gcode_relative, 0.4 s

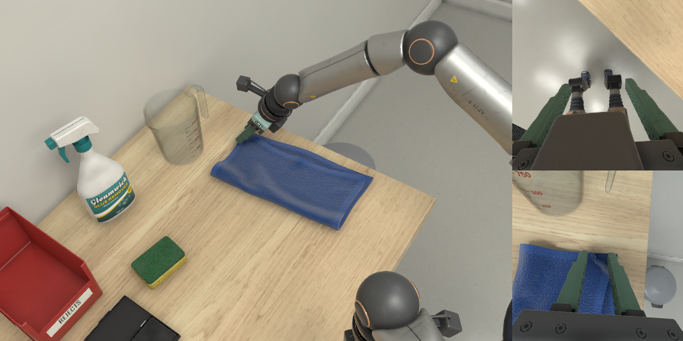R 513 -668 41, 43 -38 -82, -65 -76 1, 29. L 409 -43 171, 0 0 -100, 0 -100 0, 80. Camera 542 201 963, -3 -63 -77, -98 16 -9

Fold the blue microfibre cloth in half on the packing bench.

T1 G91 G1 X1.4 Y12.9 Z0.5 A-0.3 B-0.7 C0.2 S80.0
